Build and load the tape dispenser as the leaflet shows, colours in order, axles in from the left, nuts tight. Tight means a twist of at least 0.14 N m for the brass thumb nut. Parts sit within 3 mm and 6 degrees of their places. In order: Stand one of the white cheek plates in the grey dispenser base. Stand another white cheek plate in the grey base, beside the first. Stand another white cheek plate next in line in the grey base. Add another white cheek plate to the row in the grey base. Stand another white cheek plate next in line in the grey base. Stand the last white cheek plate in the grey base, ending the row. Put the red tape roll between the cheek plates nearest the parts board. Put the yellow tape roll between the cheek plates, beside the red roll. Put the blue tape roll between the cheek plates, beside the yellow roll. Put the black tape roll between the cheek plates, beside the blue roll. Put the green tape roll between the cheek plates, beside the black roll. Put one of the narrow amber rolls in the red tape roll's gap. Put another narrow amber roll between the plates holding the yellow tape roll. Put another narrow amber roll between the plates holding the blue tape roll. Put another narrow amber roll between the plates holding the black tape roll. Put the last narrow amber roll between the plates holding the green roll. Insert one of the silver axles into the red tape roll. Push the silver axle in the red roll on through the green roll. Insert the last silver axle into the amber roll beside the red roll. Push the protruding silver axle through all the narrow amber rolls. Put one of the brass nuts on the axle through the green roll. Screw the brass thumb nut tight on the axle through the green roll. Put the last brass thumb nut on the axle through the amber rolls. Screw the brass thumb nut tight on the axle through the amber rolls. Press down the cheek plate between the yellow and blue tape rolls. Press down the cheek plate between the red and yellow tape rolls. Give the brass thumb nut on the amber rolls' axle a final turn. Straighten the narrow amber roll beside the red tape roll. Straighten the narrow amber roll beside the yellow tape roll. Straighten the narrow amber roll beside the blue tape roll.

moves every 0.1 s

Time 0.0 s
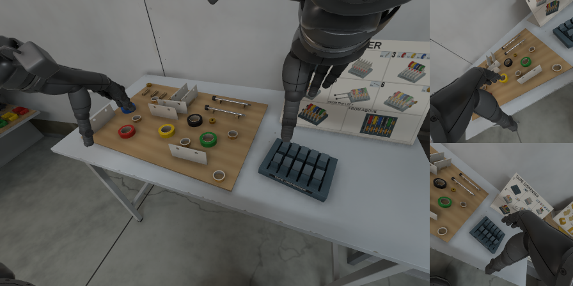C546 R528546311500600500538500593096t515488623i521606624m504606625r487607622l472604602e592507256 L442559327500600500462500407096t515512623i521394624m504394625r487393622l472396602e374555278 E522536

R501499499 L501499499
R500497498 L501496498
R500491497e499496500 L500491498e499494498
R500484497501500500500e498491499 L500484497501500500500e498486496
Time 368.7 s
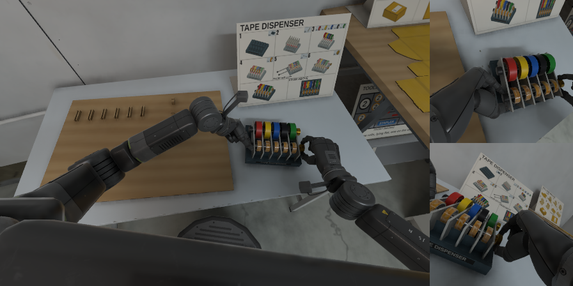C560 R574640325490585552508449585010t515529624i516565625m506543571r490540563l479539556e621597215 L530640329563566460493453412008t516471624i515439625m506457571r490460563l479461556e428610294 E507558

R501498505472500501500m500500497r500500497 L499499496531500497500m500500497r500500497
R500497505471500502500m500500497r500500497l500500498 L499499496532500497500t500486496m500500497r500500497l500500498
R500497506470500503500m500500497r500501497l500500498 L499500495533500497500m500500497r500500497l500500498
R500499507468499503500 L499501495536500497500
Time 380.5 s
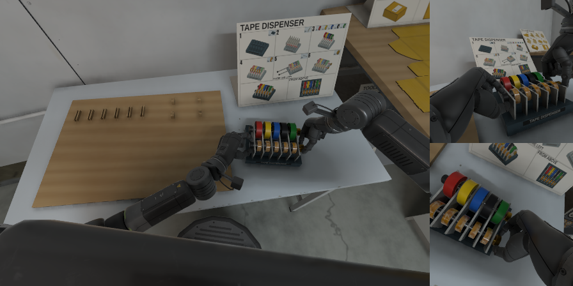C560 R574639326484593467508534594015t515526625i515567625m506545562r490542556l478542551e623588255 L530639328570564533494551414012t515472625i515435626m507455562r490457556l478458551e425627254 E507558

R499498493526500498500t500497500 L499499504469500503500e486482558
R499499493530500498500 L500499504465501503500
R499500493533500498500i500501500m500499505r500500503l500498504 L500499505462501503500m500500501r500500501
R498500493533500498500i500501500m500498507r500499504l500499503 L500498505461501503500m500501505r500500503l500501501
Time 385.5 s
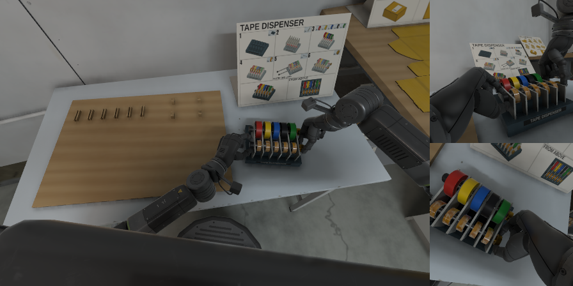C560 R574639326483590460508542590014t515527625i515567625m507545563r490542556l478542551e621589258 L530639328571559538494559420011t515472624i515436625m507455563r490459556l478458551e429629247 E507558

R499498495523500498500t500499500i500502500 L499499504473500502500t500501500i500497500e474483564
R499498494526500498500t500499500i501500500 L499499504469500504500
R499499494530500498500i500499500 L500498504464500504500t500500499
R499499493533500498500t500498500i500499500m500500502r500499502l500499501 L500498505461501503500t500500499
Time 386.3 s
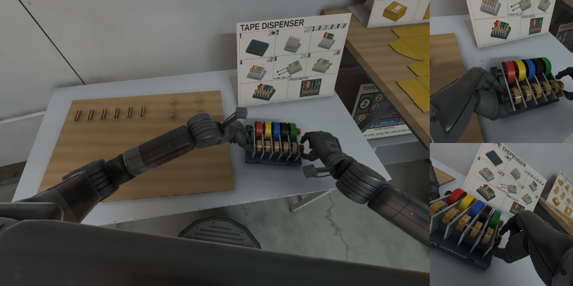C560 R573638325489591541507460591017t515524625i515568625m507544566r490541558l478541552e628589225 L530640329565570470493466406014t515473624i515433625m507456564r490459557l478459552e424614288 E507558

R498503496528500498500m500500504r500499506l501498505e467540449 L500501505467501502500m500501507l500501503
R498503496526501498500i500501500m499501504e445552441 L500501504470501502500r500501503l500500503
R500504496522501498500l501500503e432552444 L499500503475500502500m500500505r500501503
R502505495516501498500r500500502l500500503e431543456 L500499502482500501500m500501503
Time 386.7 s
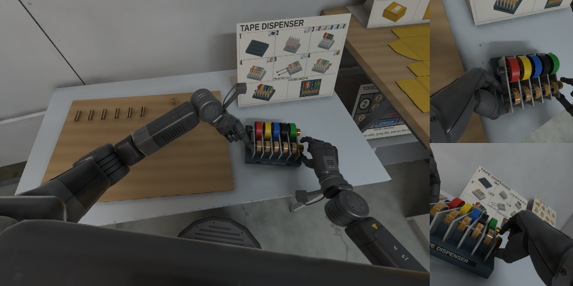C560 R573638324491572569505431572018t515524625i515570625m506544571r490541564l479539557e609606204 L530640330563555445494432427014t515474625i515433625m507456571r490460562l478459555e431609296 E507558

R503505497508501499500m500500502r500500502l500500502 L500501500490500501500m500500502r500500502l500500502
L499500501i500499500m500500502r500500502
Rm500500502r500500501 Lr500500502
R500500501500501500500l501500501 Lm500500502r500500502l501500501
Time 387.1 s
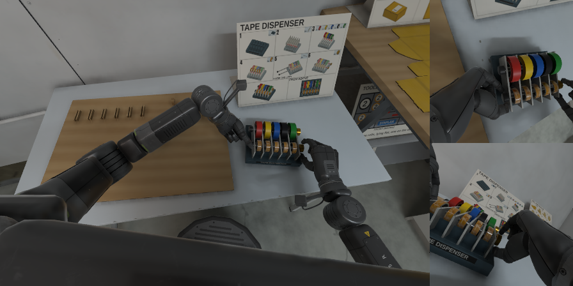C560 R574639324492569572505428570018t515524625i515570625m506544573r490541565l478539559e598612198 L530639330562552442495428431015t515474625i515432625m507457573r490460564l478459557e433608297 E507558

Ll501500501
Rt501504500i500498500m500499501 Lt500496500i500503500r500499502l501502502
R499500501t501506500i500496500 L500500499500500499500t500494500i500505500
R499501502t500506500i500496500 L500501498t500494500
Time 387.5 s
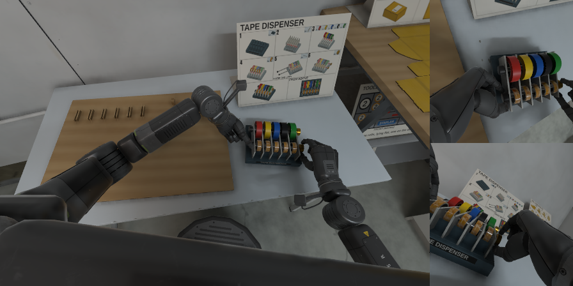C560 R574639324492569572506428569012t515528625i515568625m506543574r490540566l479539560e597613198 L530640330563552442494428431009t515470625i516435626m507457574r490460566l479461559e433608297 E507558

R499501502t500505500i500496500m500500501 Lt500495500i500505500
R499499502t500503499 L499500500501500500500t500498499i500501499
R499498503496501500500t501508498i501492498m500500498r500500498l500500498 L499499500506500500500t501493498i501506498m500500499r500500499
R499497504490500501500t502513496i502487496m500500497r500500497l500500497 L499499499513500499500t501487496i501511497m500500497r500500497l501499498
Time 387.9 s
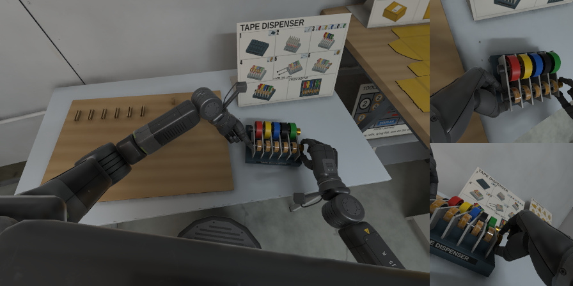C560 R573639325492571570507431572010t515529625i515565625m506543573r490540565l479539559e600612200 L530640330563555445494432426008t515469625i516436625m507457574r490460566l479461559e432609297 E507558

R499496505482500502500t502515495m500500497l501500497 L499498498521500498500t501485495i502514496
R500496505475500502500t502517495i502488497m500500497r500500497l501501497e564450556 L500498497528500498500m500500497r500500497l501499497
R500498504471500502500i501490497m500500497r500500497e549452557 L499498497531500498500i502514496m500500497r500500497
R501498505470500502500t502516496m500500497l500500498 L499498496532500497500m500500497r500500497l500500498
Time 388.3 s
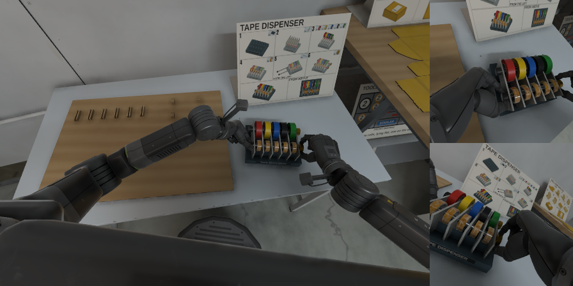C560 R573639325489591541509460591010t515529625i516564625m506543569r490540561l479540555e623595220 L530640329564570470492467406006t516468624i515437625m507457570r490460562l479460556e426612291 E507558

R500497506470500502500m500500497r500500497l500500498 L499499496534500497500m500500497r500500497l500500498
R501498506468500502500 L499499495535500497500
R500499507466500502500i501490498m500500497r500501497l500501498 L499499496537500497500m500500497r500499497l500499498e495523454
R500499507466499503500 L499500496539500496500e499524446
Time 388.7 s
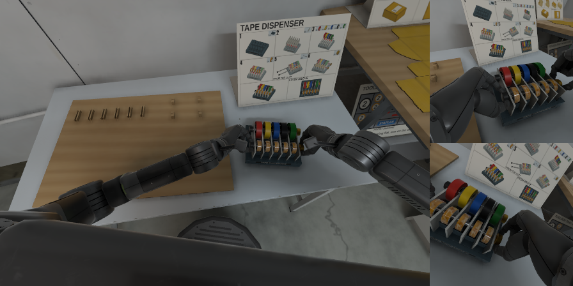C560 R574640326487599497510504599009t515529625i515564625m506543566r490541558l479540553e628587238 L530639329568573507491517402006t516468624i515437626m507456566r490459559l479459553e422619277 E507558

R499499507469499503500t501516495m500500497l500501498 L498501496536500497500m500500497r500499497l500499498e503521446
R499499506473499502500m500501498r499501499 L498501496531500497500e508517448
R498500506475500502500 L499501497528499497500e517516445
R498500505479500502500 L499501498524499498500t499487496m500499499r500499499l500499499
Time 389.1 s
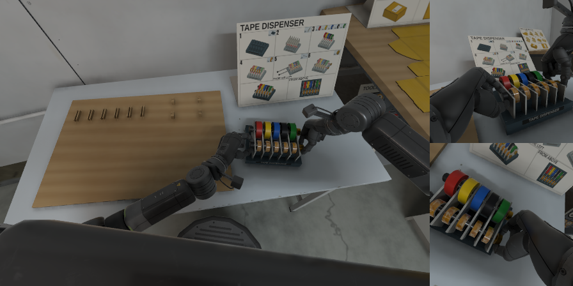C560 R574639326483590460508541591010t515530624i515565625m506544563r490542557l479541551e623588254 L530639328570561537493558418006t516468624i515437626m507456564r490459557l478459552e425627255 E507558

R499500505483500501500i502488496m500501499r500501499l500501500 L499501498519500498500
R499500503490500500500 L499502498511500499500
hold
hold
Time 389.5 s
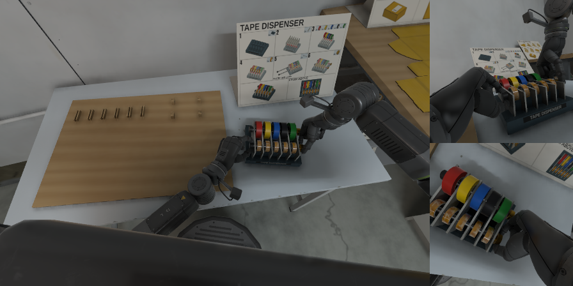C560 R574640326483585450508552585010t515530624i515565625m506545562r490543556l478542551e619589261 L530640328571555544494568427007t516468624i515437626m507455563r490458556l478458551e434630239 E507558

L499499501501500500500
hold
hold
R499498502t501513496i501490497 L498498500t499489497i502513496r499499499
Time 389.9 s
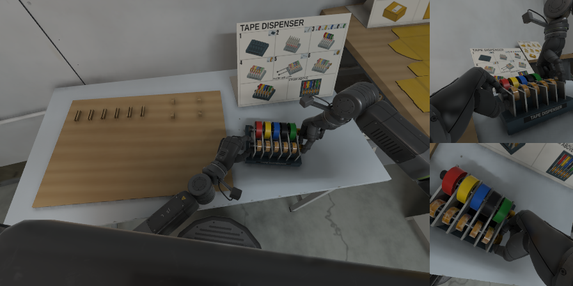C560 R574640326483585450508552585010t515530624i515564625m506545562r490543556l478542551e619589261 L530640328571554545494568427007t516468624i515437626m507455563r490458556l478458551e434630239 E507558

R499497502501500500500t501506499i501496499 L498497500499500500500t500495499i501505499r500499500
R499497501505500500500t500499500i500501500 L498496502494500500500t500501500i500499500r500501500
R500497499510500499500 L499496503488500500500r500501500
R500497498517500499500t500499500i500502500 L499498503480500501500t500501500i500498500e471489556
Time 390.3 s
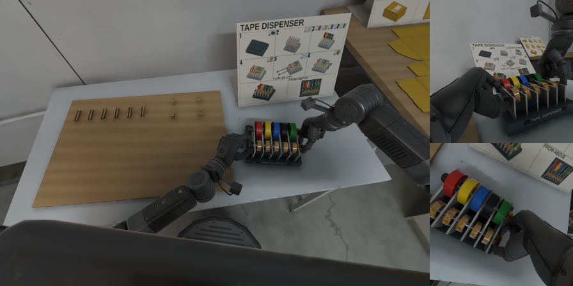C560 R574639326483590459508543590013t515527625i515566625m506545562r490543556l478542551e621589258 L530639328571559538494559420010t515471624i515435626m507455563r490458556l478458551e428629247 E507558

R500498496522500498500t500498500i500502500 L499498503474500502500t500501500i500497500
R499499494526500498500t500498500i500503500 L499499504470500504500t501502500i500496500
R499499493530500498500t500498499i500501500 L500498505465501503500e493479556
R499499493532500498500 L500499506462501503500e499477556
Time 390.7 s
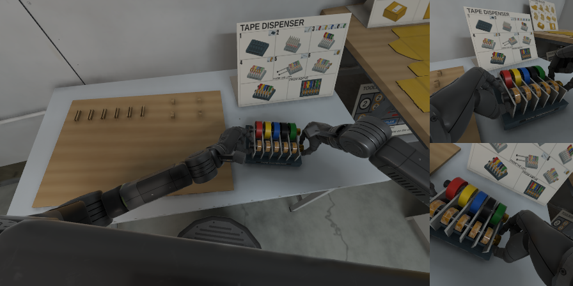C560 R574639326486599496509505599017t515525624i515568625m506545562r490543556l478542551e627587243 L530639329568573508492518402014t516473624i515432626m507455563r490458556l478458551e422622270 E507558

R498499493532500498500i500499500 L500499505462500503500
R497501493531500498500t500499500i500500501m500499504r500499502l500498502 L499500505463500504500
R498501494530500498500i500501500m500499505r500500503l500499503 L500499505464501503500m500500501r500500501l500501501
R497502495530500498500i500501500m500500506r500499503l500499503 L499500506465501502500t499500500m500501505r500502503l501502503
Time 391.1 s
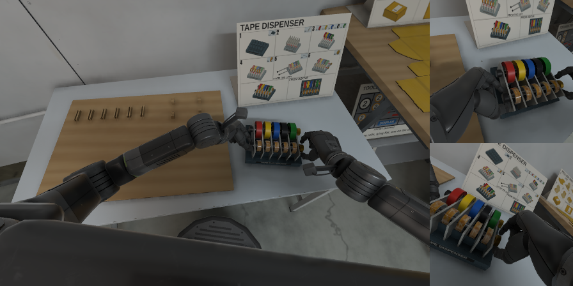C560 R573638325489591539508461592017t515524624i515568625m506544566r490542559l478540553e628589226 L530639329565570470493467406014t516473624i515431626m507456564r490458557l478459552e425614287 E507558

R497502495529500498500i500501500m500499506r500497504e467540447 L500501505466500502500t499501500i500501500m499502507r500501506l501503504
R499503495523500498500m500499505r500497504l501498503e459541449 L500500503473500502500m499501507r500501504l501501505
R502504495517501498500m500499504l501498503e460534459 L500499502480500501500r500501503
R502503498r500500502l501499503e473521477 L499500501489500501500r500500502l500500503
